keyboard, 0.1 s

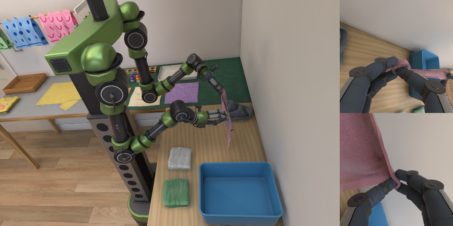R 131 771 779, 97 20 11, 22 -96 -18, 0, tips 0 -6 146, 12 6 147, -12 5 147. L 151 773 994, 56 62 -54, -10 -60 -79, 0, tips 0 5 145, 12 -6 148, -12 -4 147. Base. Camera 1062, -11 66 74, 99 17 0

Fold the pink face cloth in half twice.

R> s2 L> k1 q1 j3
